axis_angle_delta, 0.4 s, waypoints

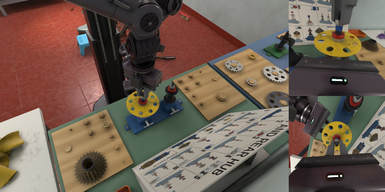R 426 -41 185, 0 0 -100, 87 49 0, 16. L 423 -40 99, 94 -25 -21, -26 -97 0, 24. Base. Camera 746 -216 653, -53 30 -80, 49 87 0

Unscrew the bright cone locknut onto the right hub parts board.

right position: 0.0 0.0 0.0; rotation: 0.00 0.00 1.00 49.4; gripper: 0.0
left position: 0.0 0.0 0.0; rotation: 0.45 0.75 -0.48 0.7; gripper: 0.0
base: 0.0 0.0 0.0
